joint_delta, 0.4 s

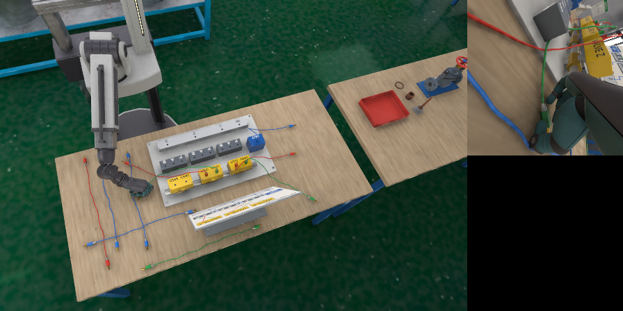R joints 17 65 54 52 -59 -134, 601 -31 799, 44 -2 -90, 12 99 3, 16, tips 17 23 104, 17 71 105, 6 36 86, -8 31 77, -18 31 68. Torso joints 708. Base. Camera 1155 91 2276, -38 23 -90, 35 93 9

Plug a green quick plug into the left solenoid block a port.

R500502499500498502486t500507499i501494498m500499498r500500499l501501500
